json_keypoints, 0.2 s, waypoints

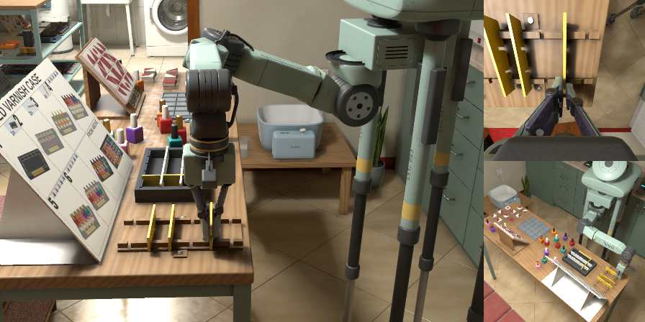R 640 394 47, 0 0 -100, -98 18 0, 3. Base. Camera 790 1277 562, -21 -89 -40, -97 22 1
{"arm": {"points": [640.1, 393.9, 166.6, 650.9, 391.4, 46.6, 628.3, 395.6, 46.7]}, "base": [0.0, 0.0, 0.000]}

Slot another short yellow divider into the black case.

{"arm": {"points": [640.2, 392.9, 195.3, 649.7, 390.8, 75.3, 630.0, 394.3, 75.3]}, "base": [-0.2, -0.1, 0.000]}
